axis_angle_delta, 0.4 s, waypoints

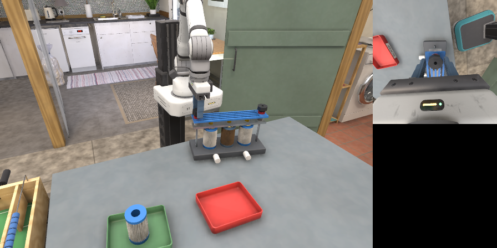R 536 -192 189, -1 0 -100, -97 25 1, 46. Camera 1187 -577 583, -76 40 -51, 46 89 0

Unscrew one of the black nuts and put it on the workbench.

position: 0.0 -0.1 0.0; rotation: -0.01 -0.01 -1.00 16.7; gripper: 0.8
